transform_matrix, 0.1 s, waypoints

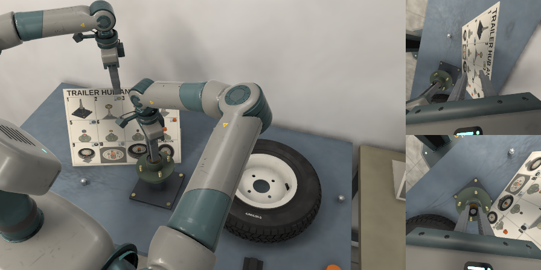R 534 112 188, 0 0 -100, 56 83 0, 23. L 637 318 322, -1 0 -100, 73 68 0, 37. Base. Camera -66 -404 1086, 61 33 -72, 49 -87 1
right matrix: -0.830 0.558 -0.003 0.534 0.558 0.830 0.001 0.112 0.003 0.000 -1.000 0.188; gripper: 0.023
left matrix: -0.679 0.734 -0.006 0.637 0.734 0.679 0.000 0.318 0.004 -0.005 -1.000 0.322; gripper: 0.037
base: 0.000 0.000 0.000

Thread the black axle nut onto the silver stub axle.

right matrix: -0.343 0.939 -0.003 0.535 0.939 0.343 0.002 0.111 0.002 -0.002 -1.000 0.187; gripper: 0.000
left matrix: -0.673 0.740 -0.008 0.637 0.740 0.673 -0.002 0.317 0.004 -0.007 -1.000 0.322
